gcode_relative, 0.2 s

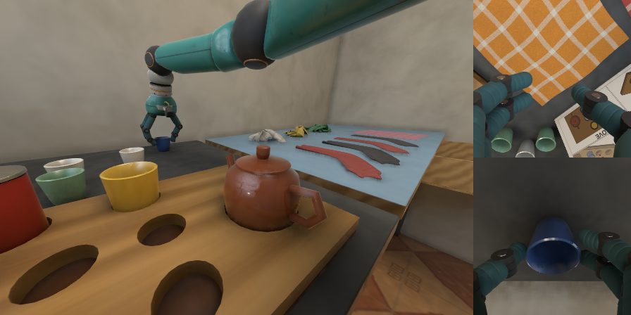R 760 -161 843, 29 3 -96, -10 99 0, 49, tips 0 -33 146, 12 32 147, -12 33 147. L 424 282 975, 1 0 -100, 69 72 1, 38, tips 0 28 146, 12 -27 147, -12 -27 147. Base. Head -35 17. Camera 170 -54 943, 78 -55 -29, -58 -81 0

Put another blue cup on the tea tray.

T1 G91 G1 X0.0 Y0.0 Z0.0 A0.0 B0.0 C0.0 S39.6
T1 M100 (thumb) 0.0 3.8 0.0
T1 M100 (index) 0.0 -2.7 0.0
T1 M100 (middle) 0.0 -2.7 0.0
T2 G91 G1 X0.0 Y0.0 Z0.0 A0.0 B0.0 C0.0 S38.2
